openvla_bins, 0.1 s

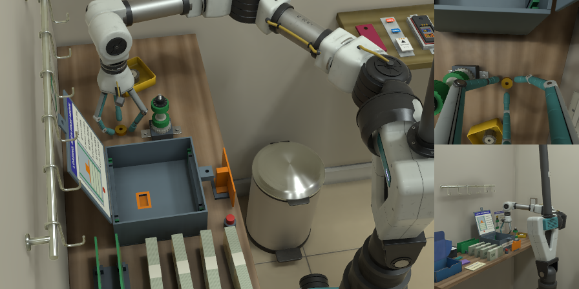R -240 -47 1654, -4 64 77, -95 -25 16, 40, tips 0 -26 199, 23 14 199, -23 13 199. Base. Camera 1276, 4 -64 -77

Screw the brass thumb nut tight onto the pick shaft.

128 129 129 128 128 128 43 128 127 128 129 128 128 127 128 128 128 128 128
